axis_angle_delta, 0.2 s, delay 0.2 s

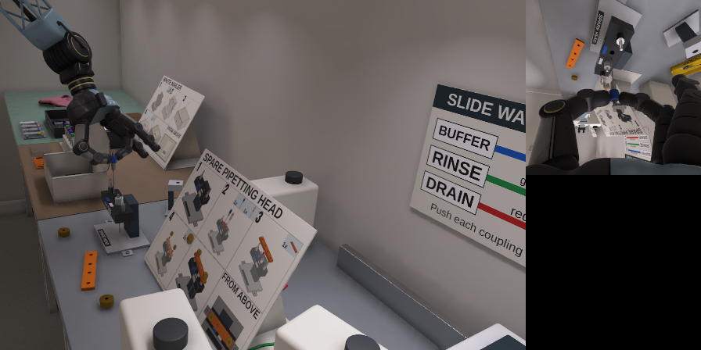R 701 -3 206, 31 -45 -84, 87 49 6, 12, tips 0 -17 157, 30 104 171, 0 18 159, -30 104 172. Camera 636 -1048 592, 38 85 -37, 92 -37 8

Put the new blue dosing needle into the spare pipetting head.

position: -0.1 0.0 -2.3; rotation: 0.81 -0.59 0.00 1.6; gripper: 0.0; thumb: 0.0 0.2 -0.1; index: 0.0 0.0 0.0; middle: 0.0 -0.4 -0.1; ring: 0.0 0.0 0.0
